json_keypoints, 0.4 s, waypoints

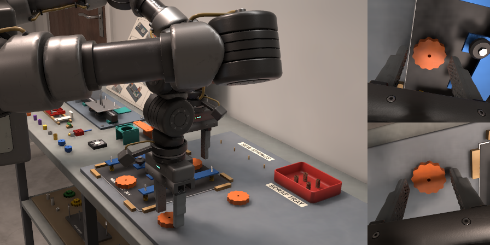R 381 -204 896, 0 0 -100, -14 99 0, 58. L 527 7 904, 0 0 -100, -99 -12 0, 58. Camera 15 -1104 1456, 38 86 -36, 91 -41 -1
{"right": {"points": [381.2, -204.0, 1015.5, 386.2, -242.5, 895.5, 375.1, -165.3, 895.6]}, "left": {"points": [527.7, 7.0, 1023.7, 488.8, 2.4, 903.8, 565.9, 11.4, 903.6]}}

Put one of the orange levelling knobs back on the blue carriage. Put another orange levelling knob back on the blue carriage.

{"right": {"points": [379.1, -203.2, 1005.5, 384.4, -241.7, 885.5, 373.2, -164.5, 885.6]}, "left": {"points": [527.0, 7.4, 1009.7, 488.8, 2.2, 889.6, 565.9, 11.6, 889.8]}}
